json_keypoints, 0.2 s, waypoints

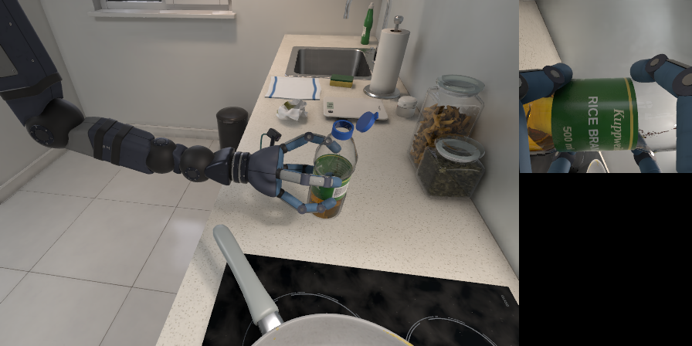R 528 -149 155, 95 -31 0, -27 -83 50, 82, tips 0 -51 146, 47 -7 146, -5 47 146, -48 4 146. Base. Camera 338 -560 488, 11 79 -60, 99 -15 -1
{"arm": {"points": [413.6, -111.4, 154.7, 541.4, -106.8, 129.8, 513.9, -190.6, 180.1], "thumb": [0.0, -50.9, 146.3], "index": [47.2, -6.7, 146.2], "middle": [-5.4, 46.7, 146.3], "ring": [-47.8, 3.8, 146.3]}, "base": [0.0, 0.0, 0.000]}

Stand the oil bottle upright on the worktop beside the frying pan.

{"arm": {"points": [427.3, -44.9, 145.1, 551.0, -52.8, 115.0, 531.7, -111.7, 175.5], "thumb": [0.0, -41.8, 144.7], "index": [27.3, 0.2, 142.3], "middle": [-0.4, 27.0, 142.3], "ring": [-28.1, -0.1, 142.3]}, "base": [0.0, 0.5, 0.000]}
